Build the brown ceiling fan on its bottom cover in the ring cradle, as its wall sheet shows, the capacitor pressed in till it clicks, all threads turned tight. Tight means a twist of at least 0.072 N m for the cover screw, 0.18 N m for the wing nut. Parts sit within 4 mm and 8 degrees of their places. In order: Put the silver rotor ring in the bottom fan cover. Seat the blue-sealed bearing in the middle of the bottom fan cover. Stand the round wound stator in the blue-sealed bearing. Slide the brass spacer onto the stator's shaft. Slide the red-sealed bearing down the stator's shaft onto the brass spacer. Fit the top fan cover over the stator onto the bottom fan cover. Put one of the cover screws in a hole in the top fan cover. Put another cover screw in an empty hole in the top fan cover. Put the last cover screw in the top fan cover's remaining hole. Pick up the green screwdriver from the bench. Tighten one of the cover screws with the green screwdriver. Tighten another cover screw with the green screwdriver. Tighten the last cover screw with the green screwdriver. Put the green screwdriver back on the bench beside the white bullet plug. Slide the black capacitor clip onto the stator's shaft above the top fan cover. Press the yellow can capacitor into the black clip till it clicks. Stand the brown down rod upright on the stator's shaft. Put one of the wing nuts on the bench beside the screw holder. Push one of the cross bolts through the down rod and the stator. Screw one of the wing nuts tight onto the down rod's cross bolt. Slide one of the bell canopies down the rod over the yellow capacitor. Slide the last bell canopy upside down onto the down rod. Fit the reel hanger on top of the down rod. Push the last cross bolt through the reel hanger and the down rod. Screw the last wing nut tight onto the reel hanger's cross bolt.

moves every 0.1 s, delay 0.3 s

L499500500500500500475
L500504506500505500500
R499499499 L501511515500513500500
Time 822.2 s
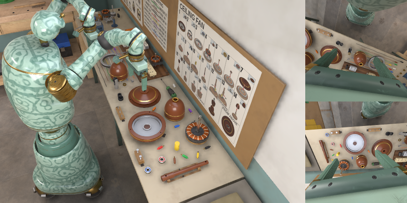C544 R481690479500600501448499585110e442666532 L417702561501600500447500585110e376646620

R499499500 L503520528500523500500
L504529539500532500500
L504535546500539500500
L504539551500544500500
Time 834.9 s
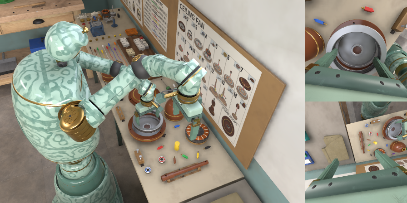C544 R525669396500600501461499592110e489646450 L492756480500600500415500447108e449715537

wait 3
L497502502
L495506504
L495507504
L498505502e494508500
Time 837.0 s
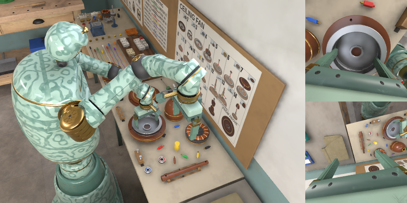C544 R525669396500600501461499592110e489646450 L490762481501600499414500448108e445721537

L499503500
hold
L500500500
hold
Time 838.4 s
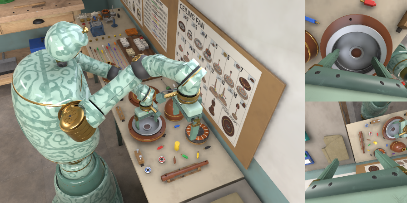C544 R525669396500600501461499592110e489646450 L490764481501600499414500449098e445722536

L499500499
hold
hold
hold
L500489500
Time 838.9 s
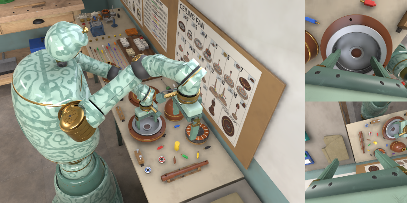C544 R525669396500600501461499592110e489646450 L490764481501600499414500449090e445722536

L499479501
L500477501
L499483500
L499490499
hold
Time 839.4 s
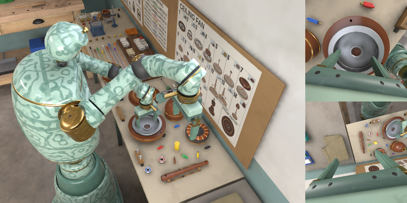C544 R525669396500600501461499592110e489646450 L490760481501600499414500448090e446719537

L500499500
hold
hold
hold
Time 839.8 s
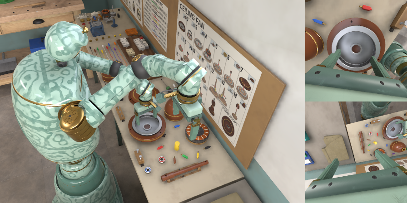C544 R525669396500600501461499592110e489646450 L490755481501600499414500449090e448716539

B500497496
B501487484
B502473468
B503461453
B503453444
B503451441
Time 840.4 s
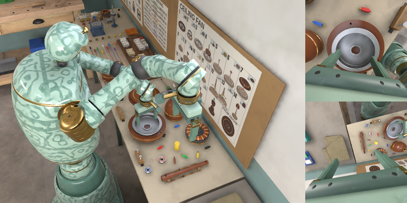C544 R524668390500600501464499593110e491646441 L492755476501600499413500451090e455716531

B503454444
B502462453
L499499502500500500500 B502473468
B501487485
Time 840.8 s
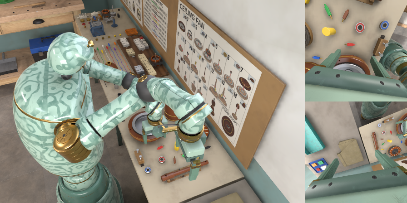C544 R522669356500600501477499597110e495646415 L502755446501600499407500464090e470716509

hold
L499500503
hold
hold
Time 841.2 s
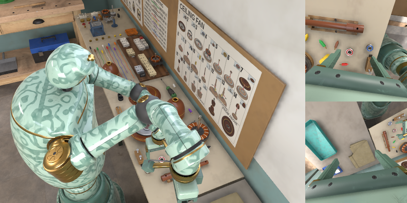C544 R517669332500600502487498599110e496646395 L506755424500600500404500473090e480715491

hold
hold
hold
hold
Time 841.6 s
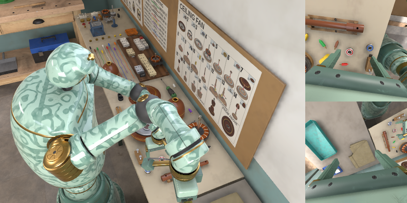C544 R517669333500600501487499599110e496646395 L506755424500600499404500473090e480715491

hold
L492502496500506500460
L483505492500513500460
L477507489500518500473
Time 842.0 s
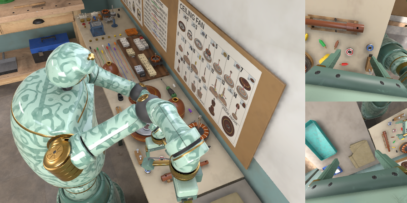C544 R517669334500600501487499599110e496646395 L506755425500600499404500473090e480715491

L475508488501520500500
L477507489501518500500
L481506491500515500500
L486504493500511500500
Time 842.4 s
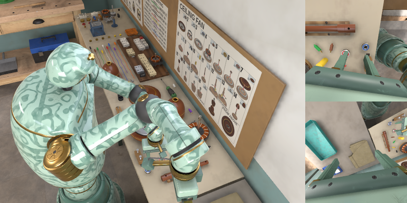C544 R517669334500600501487499599110e496646395 L500757422500600499401500488048e479718490

L489503495500508500500
L494502497500505500500
hold
hold
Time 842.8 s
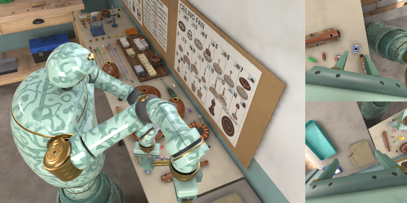C544 R517669334500600501487499599110e496646395 L492760418500600500401500511048e477720487

hold
hold
hold
hold
L503510501
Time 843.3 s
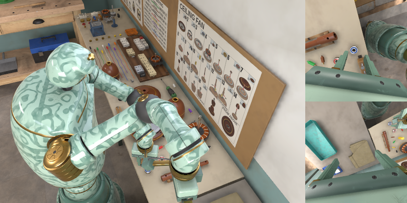C544 R517669334500600501487499599110e496646395 L491761417500600500401500515048e477721486

L505521502e487517498
L504524502e485519498
L503520501e487515498
L501516500
L500512499
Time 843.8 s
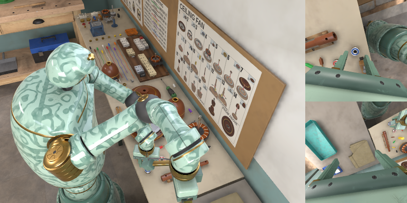C544 R517669334500600501487499599110e496646395 L492766418500600500401500515048e474724486

L499506500
hold
hold
hold
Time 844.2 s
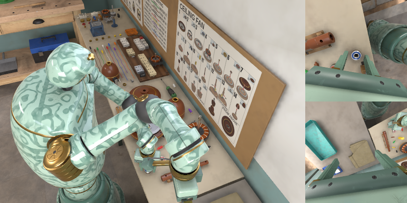C544 R517669334500600501487499599110e496646395 L493772418500600500401500515048e470729485

L500500500
L500502500
L500503500
L499503500
L499503499
